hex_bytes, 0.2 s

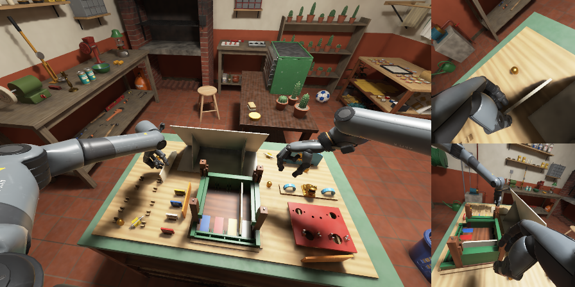R 258 467 353, -25 91 -34, -80 0 60, 30, tips 17 23 123, 26 70 125, 6 70 124, -13 40 66. L -256 627 510, 50 86 -8, 85 -51 -15, 20, tips 17 -28 124, 25 -65 125, 6 -65 125, -13 -40 66. Base. Head 7 44. Camera 710, 0 69 72, 100 0 0

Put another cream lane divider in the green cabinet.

800800800800800800AEB8008008008008008008008008008008008007FB7D37ED800800800E337F87D67F97F88307FB800826801800800800800800800800800
